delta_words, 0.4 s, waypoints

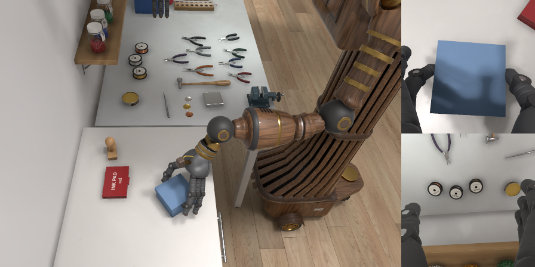R -110 667 1242, 0 100 0, 6 0 -100, 126, tips 0 -75 145, 23 74 147, 0 74 147, -23 74 147. L -14 871 525, -49 77 -40, -60 3 80, 88, tips 0 57 145, 23 -78 145, 0 -49 147, -23 -78 145. Camera 1782, 5 75 66, 100 -7 0

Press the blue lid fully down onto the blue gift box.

R left 3 near 2 tipaway 0 L down 15 near 2 tipaway 0 close 15t500491500i500500500m500515500r500500500
